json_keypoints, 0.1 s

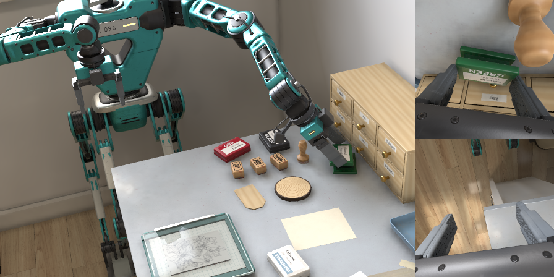R 384 -83 162, 0 0 -100, 0 100 0, 94. L 672 461 45, 24 57 -78, -92 39 0, 83. Camera 1862 -111 957, -82 17 -54, 26 96 -10
{"right": {"points": [384.3, -83.0, 281.7, 384.2, -140.0, 161.7, 384.3, -26.0, 161.7]}, "left": {"points": [642.3, 392.4, 138.8, 624.3, 481.2, 44.7, 719.1, 440.8, 44.9]}}

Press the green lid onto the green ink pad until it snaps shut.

{"right": {"points": [384.3, -83.1, 281.5, 384.2, -140.0, 161.5, 384.3, -26.0, 161.5]}, "left": {"points": [644.8, 398.2, 133.8, 635.0, 482.5, 38.8, 713.5, 448.3, 39.0]}}
